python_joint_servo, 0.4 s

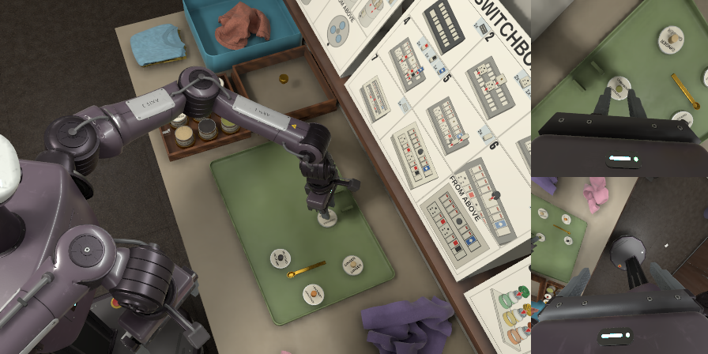R joints 170 24 -119 114 -68 68 -157, 333 -80 491, 0 0 -100, -48 -88 0, 110. L joints 72 50 -87 65 -60 -5 85, 615 359 65, 25 -8 -96, -29 -96 0, 30. Torso joints 794. Base. Camera 503 -262 1327, -5 48 -87, 99 12 1
right.servo_j([2.961, 0.410, -2.081, 1.995, -1.193, 1.183, -2.736])
right.gripper.move(0.110)
left.servo_j([1.262, 0.866, -1.512, 1.130, -1.054, -0.089, 1.491])
left.gripper.move(0.030)
torso.move(0.794)
base.move(0.000, 0.000, 0.000)

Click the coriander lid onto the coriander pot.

right.servo_j([2.962, 0.411, -2.081, 1.995, -1.194, 1.184, -2.737])
left.servo_j([1.226, 0.826, -1.569, 1.065, -0.969, -0.061, 1.477])
